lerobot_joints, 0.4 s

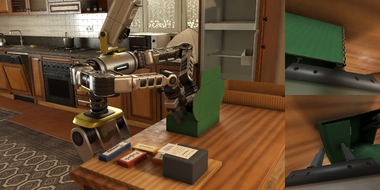R joints 92 31 -94 100 -85 62 -113, 458 -12 943, 10 41 -91, -4 91 41, 52. L joints 104 55 -124 122 -128 58 -99, 463 221 884, 51 0 -86, 1 100 0, 10. Torso joints 386. Base. Camera 1086 -1204 1405, -56 79 -26, 82 57 -3
{"right_j1.pos": 91.7, "right_j2.pos": 31.0, "right_j3.pos": -93.8, "right_j4.pos": 99.7, "right_j5.pos": -85.4, "right_j6.pos": 62.1, "right_j7.pos": -113.1, "right_grip.pos": 48, "left_j1.pos": 104.4, "left_j2.pos": 54.9, "left_j3.pos": -123.6, "left_j4.pos": 122.4, "left_j5.pos": -127.6, "left_j6.pos": 58.2, "left_j7.pos": -99.3, "left_grip.pos": 9, "t1.pos": 386.0, "forward.pos": 0.0, "left.pos": 0.0, "turn_left.pos": 0.0}

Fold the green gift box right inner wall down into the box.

{"right_j1.pos": 96.3, "right_j2.pos": 22.9, "right_j3.pos": -99.5, "right_j4.pos": 100.7, "right_j5.pos": -96.6, "right_j6.pos": 67.1, "right_j7.pos": -100.8, "right_grip.pos": 48, "left_j1.pos": 103.3, "left_j2.pos": 54.8, "left_j3.pos": -123.9, "left_j4.pos": 121.9, "left_j5.pos": -129.7, "left_j6.pos": 57.4, "left_j7.pos": -98.2, "left_grip.pos": 8, "t1.pos": 385.2, "forward.pos": 0.1, "left.pos": 0.0, "turn_left.pos": 0.0}
